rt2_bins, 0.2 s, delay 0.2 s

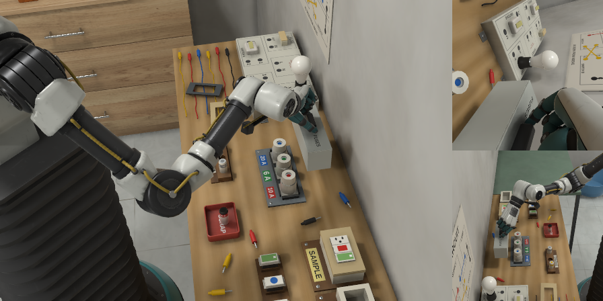R 552 -433 164, 45 -40 -79, 66 75 0, 28, tips 15 17 124, 15 76 125, 7 44 65, -10 41 58, -21 41 52. Base. Camera -320 -1013 1093, 50 51 -70, 66 -74 -7

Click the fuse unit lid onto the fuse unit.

0 110 136 119 128 128 128 218 128 128 128 128 128 128 128 129 127 128 128 128 128 128 128 128 128 128
